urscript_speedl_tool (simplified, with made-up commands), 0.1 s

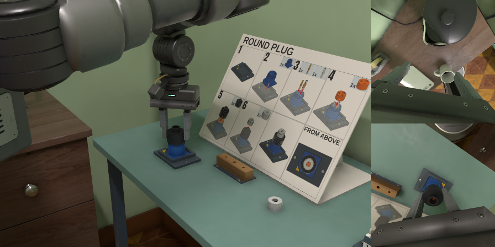R -32 436 974, 0 100 0, -97 0 26, 44. L -650 225 1139, 0 100 0, 91 0 -42, 110. Base. Camera 502, -1 39 92, 100 2 0

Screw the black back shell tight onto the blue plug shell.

right: speedl(in_tool([0.000, -0.001, 0.000, -0.05, 0.02, 0.23]), a=5)
right: rq_move(177)
left: speedl(in_tool([0.000, 0.000, 0.000, 0.00, 0.00, 0.00]), a=5)
left: rq_move(0)
set_base([0.000, 0.000, 0.00])
